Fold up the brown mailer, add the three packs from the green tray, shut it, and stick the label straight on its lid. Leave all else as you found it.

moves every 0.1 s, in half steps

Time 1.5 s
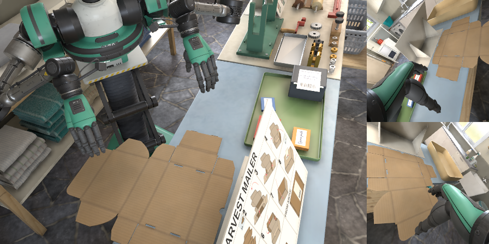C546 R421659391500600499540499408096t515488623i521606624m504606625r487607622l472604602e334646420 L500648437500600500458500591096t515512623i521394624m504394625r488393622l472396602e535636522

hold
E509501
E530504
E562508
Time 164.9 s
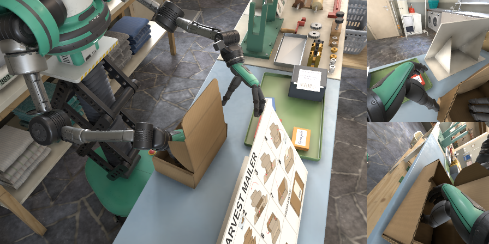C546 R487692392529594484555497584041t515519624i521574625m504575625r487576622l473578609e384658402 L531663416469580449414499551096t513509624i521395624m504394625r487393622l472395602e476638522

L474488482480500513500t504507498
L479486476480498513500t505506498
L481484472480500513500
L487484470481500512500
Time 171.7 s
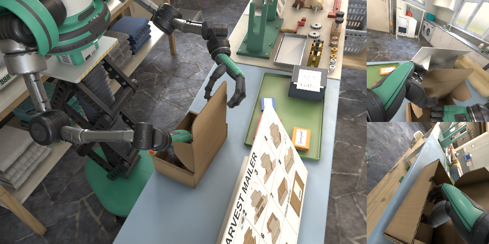C546 R486692391529594484555497583043t515518624i521576625m504575625r487576622l473578609e384658402 L517643406457558430414499552055t516493624i521423625m504423625r487423622l472421609e475639523

L533490550t499494500e521488544
L540490560t500495500
Rt499500500i502507501 L537496552t500495500
L519500525t500495500
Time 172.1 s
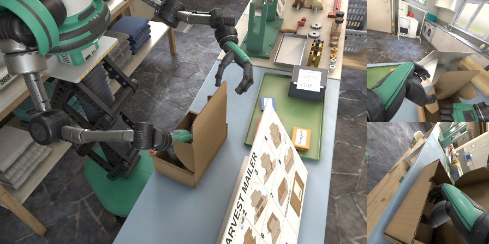C546 R487692392529594484555497584043t515518624i521576625m504575625r487576622l473578609e384658402 L524641418457557430414499552048t515486624i521424625m504423625r487423622l472421609e478638532

Lt500497500
hold
hold
Rt501500500 L506458505502500499500t500495500i500505500m500505500r500505500l500505500
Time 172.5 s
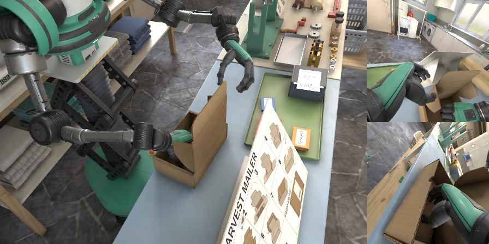C546 R487692391529594484555497584043t514518624i521576625m504575625r487576622l473578609e384658402 L524641418457557430414499552045t515484624i521424625m504423625r487423622l472421609e478638532

L509418508505500496500
L500428493513498488500t500495500
L485460474523498480500t500492499i500504500
L479478463525498476500t500499500i501500500m500501500l500501500
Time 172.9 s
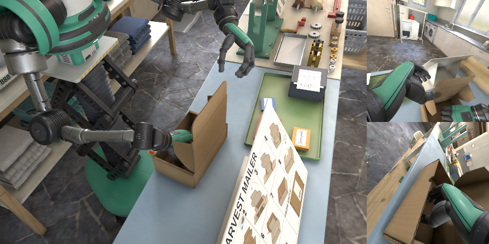C546 R487692392529594484555497583042t515518624i521575625m504575625r487576622l473578609e384658402 L524627417463567436414501551034t515477624i521429625m504428625r487428622l472425609e483630530

L479482463526496475500
L479486463526496475500i500499500
L479486463526496475500t500501500
L478486461526498475500
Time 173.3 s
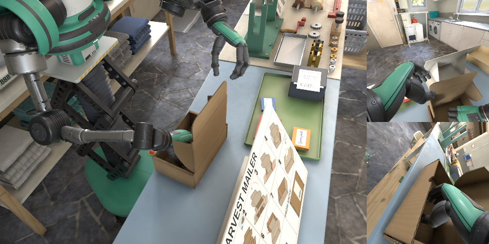C546 R487692392529594484555497584042t515518624i521575625m504575625r487576622l473578609e384658402 L519624410479584450413508549034t515478624i521429625m504429625r487428622l472426609e485621521

L478486461526498475500
Ri501507502 L478488461526496475500e497450450
L479488463526496475500
L479488463526496475500
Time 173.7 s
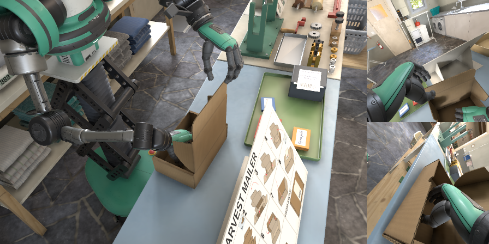C546 R487691392529594484555497584042t515518624i521575626m504575625r487576622l473578609e384658402 L515621403497595468414514549034t515478624i521429625m504429625r487428622l472426609e484611510

L478488461526496475500e479444443
L477490460526498475500e476436445
L481490465525498476500e471438449
Ri502508500 L490494480515498486500
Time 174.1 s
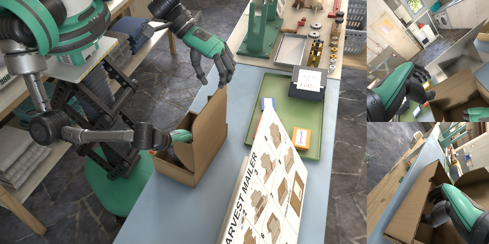C546 R486691392529594484555497584042t515518624i521575626m504575625r487576622l473578609e384658402 L510618396516598487416521551034t515478624i521429625m504429625r487428622l472426609e478598498

Ri502508500 L500498493
L504502499500500500500
hold
hold
